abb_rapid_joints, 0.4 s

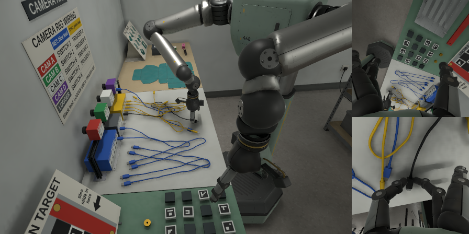R joints 73 52 -124 128 -54 -36 -60, 276 -234 37, 0 1 -100, -79 -61 0, 11, tips 0 -16 144, 23 94 137, 0 13 145, -23 94 136. L joints 117 27 -130 72 -71 30 -68, 645 280 335, 1 0 -100, 94 -33 1, 126, tips 0 76 145, 23 -102 129, 0 -74 147, -23 -102 129. Torso joints 813. Base. Camera 948 408 791, -51 -60 -62, -73 68 -5
T_ROB_R: MoveAbsJ [73.2,51.5,-124.3,127.7,-54.4,-36.0,-60.0], vmax, fine, tool0;
T_ROB_R: g_MoveTo 11.1;
T_ROB_R: Set_thumb [0.0,-15.6,144.0];
T_ROB_R: Set_index [23.0,93.9,136.5];
T_ROB_R: Set_middle [0.0,13.2,145.5];
T_ROB_R: Set_ring [-23.0,94.2,135.8];
T_ROB_L: MoveAbsJ [117.0,27.4,-129.8,72.1,-71.3,30.4,-67.6], vmax, fine, tool0;
T_ROB_L: g_MoveTo 126.1;
T_ROB_L: Set_thumb [0.0,75.5,145.0];
T_ROB_L: Set_index [23.0,-102.2,129.2];
T_ROB_L: Set_middle [0.0,-74.1,146.5];
T_ROB_L: Set_ring [-23.0,-102.2,129.2];
Set_torso [813.1];
Set_base [0.0,0.0,0.0];

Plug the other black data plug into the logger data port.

T_ROB_R: MoveAbsJ [75.1,50.6,-120.8,128.5,-59.7,-32.9,-41.8], vmax, fine, tool0;
T_ROB_R: g_MoveTo 0.0;
T_ROB_R: Set_thumb [0.0,-2.8,138.6];
T_ROB_R: Set_index [23.0,84.7,142.3];
T_ROB_R: Set_middle [0.0,-6.6,136.2];
T_ROB_R: Set_ring [-23.0,82.9,142.7];
T_ROB_L: Set_thumb [0.0,75.7,144.9];
T_ROB_L: Set_index [23.0,-101.9,129.9];
T_ROB_L: Set_ring [-23.0,-101.9,129.9];
